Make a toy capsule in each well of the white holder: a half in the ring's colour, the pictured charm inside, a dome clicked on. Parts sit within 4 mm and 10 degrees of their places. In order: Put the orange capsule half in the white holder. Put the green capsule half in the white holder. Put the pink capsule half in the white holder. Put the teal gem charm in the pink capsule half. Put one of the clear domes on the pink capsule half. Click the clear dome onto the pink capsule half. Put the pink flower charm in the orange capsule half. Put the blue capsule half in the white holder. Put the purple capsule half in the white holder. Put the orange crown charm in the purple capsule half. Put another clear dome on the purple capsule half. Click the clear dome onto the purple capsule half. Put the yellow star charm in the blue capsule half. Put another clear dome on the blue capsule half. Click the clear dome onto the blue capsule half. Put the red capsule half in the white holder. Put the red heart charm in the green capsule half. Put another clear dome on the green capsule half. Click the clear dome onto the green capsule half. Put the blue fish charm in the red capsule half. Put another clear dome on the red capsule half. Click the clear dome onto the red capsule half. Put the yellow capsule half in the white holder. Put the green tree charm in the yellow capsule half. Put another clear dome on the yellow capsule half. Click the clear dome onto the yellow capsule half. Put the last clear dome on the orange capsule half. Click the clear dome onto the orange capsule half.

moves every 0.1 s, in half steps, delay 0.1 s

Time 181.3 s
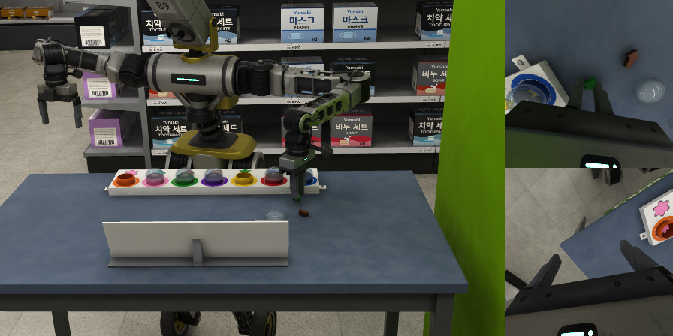C522 R347654720500600500593500464110e322611786 L523688658500600500441500420020e569627713

L462428527500522500500
L440444542500524500500
L427464552502526500500
Re500502500 L422482556502524500500e484490467
L419494558500524500500e479488462
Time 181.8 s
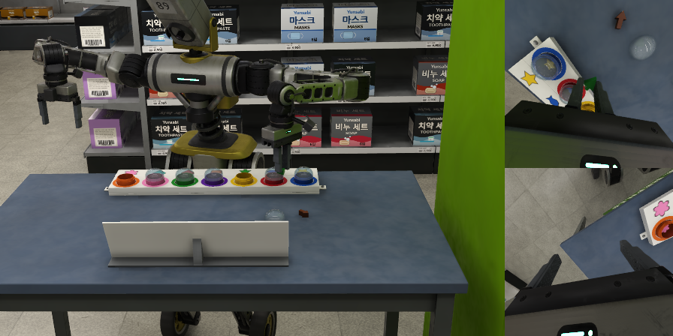C522 R347654720500600500593500464110e322611786 L510671667500600500425500433020e567626711

L419500558500524500500e473490454
L422510556502524500500e468492448
L427518552502522500500
L452526535501518502500
L477528517501510502500
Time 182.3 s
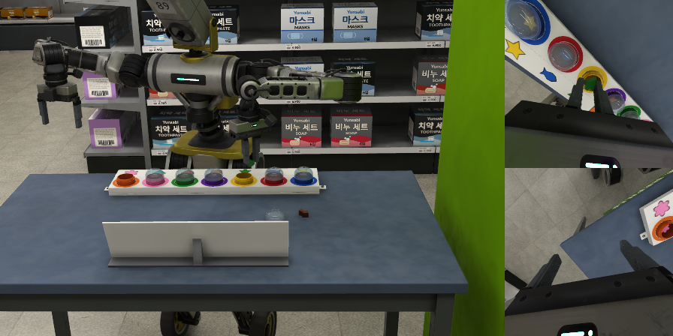C522 R347654720500600500593500464110e322612786 L489672683501600500412501452020e559623697

L493522504500504500500
L498512501
L500504500
hold
hold
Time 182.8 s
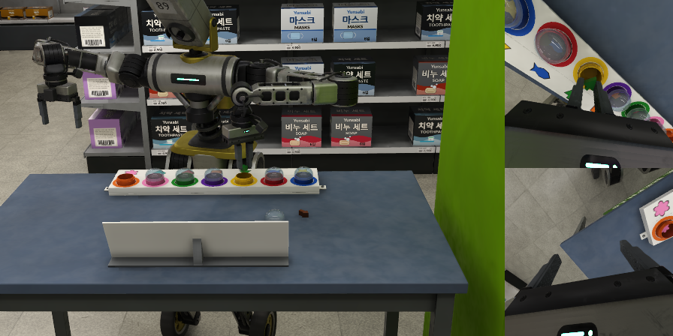C522 R347654720500600500593500464110e322612786 L486677685501600500410501456020e557624695

hold
L500512498
L500524498
L500526500
L500520500
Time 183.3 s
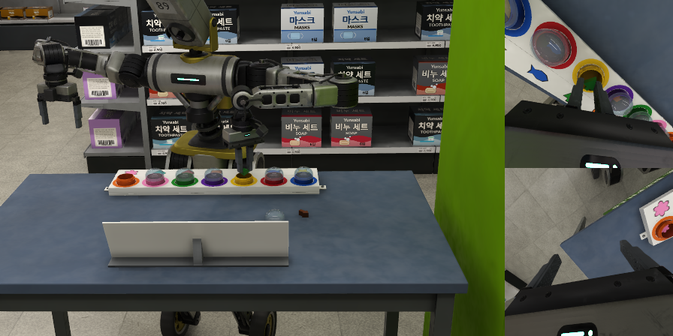C522 R347654720500600500593500464110e322612786 L486680685501600500410501456020e557625695

L500512500
L500506500500500500512
hold
hold
hold
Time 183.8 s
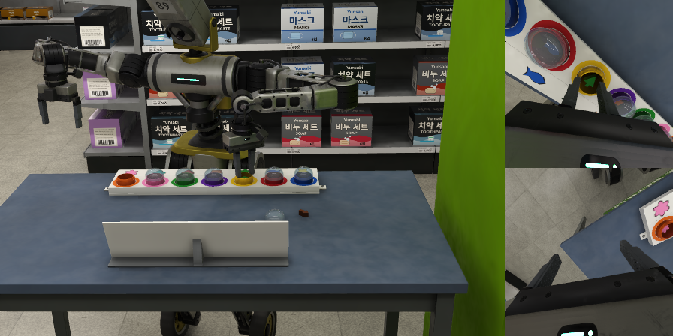C522 R347654720500600500593500464110e322612786 L486683685501600500410501456032e557626695

L498500500500500500526
hold
L500500500
hold
L500500500500500500514
L500500500
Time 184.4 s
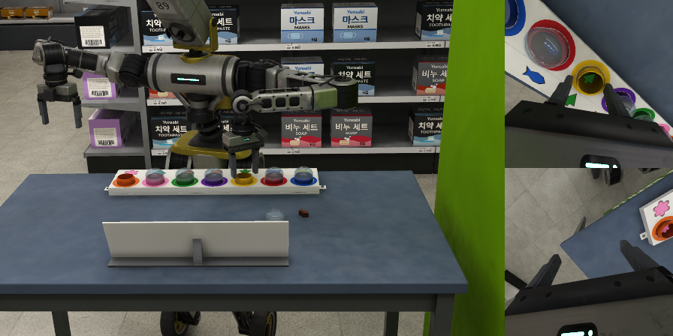C522 R347654720500600500593500464110e322612786 L486683685501600500410501456058e557626695

hold
hold
L500482500
L503462495
L512450468
L524448438
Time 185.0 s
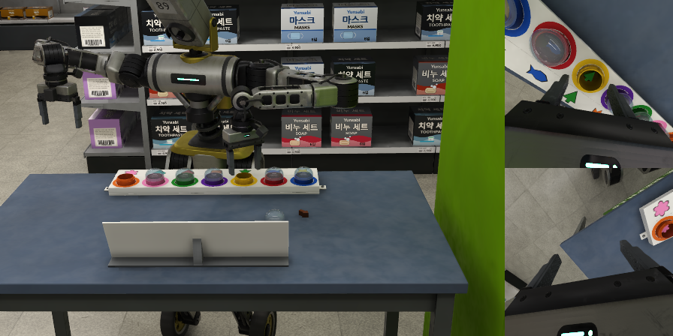C522 R347654720500600500593500464110e322612786 L486679684501600500410501456072e557625695

L533464418
L539484405
L540496399
L540500399
L540502399e489494487
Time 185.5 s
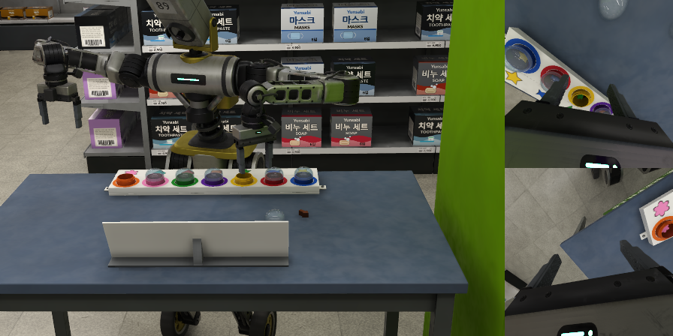C522 R347654720500600500593500464110e322612786 L495671662500600501410501456072e558624696

L540506399
L542516401498500500500
L539530413
L523540444
L506544477
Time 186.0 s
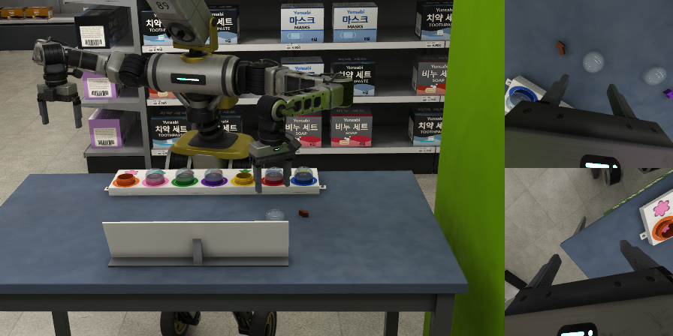C522 R347654720500600500593500464110e322612786 L506674635500600501410500456072e552624690

L497532495
L498516501
hold
hold
hold
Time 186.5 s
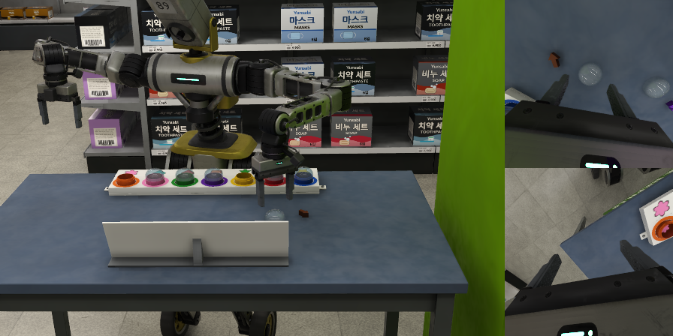C522 R347654720500600500593500464110e322611786 L506681633501600500410501456072e551626689

L498514500
L497530497
L499546498
L499550498
L500540500
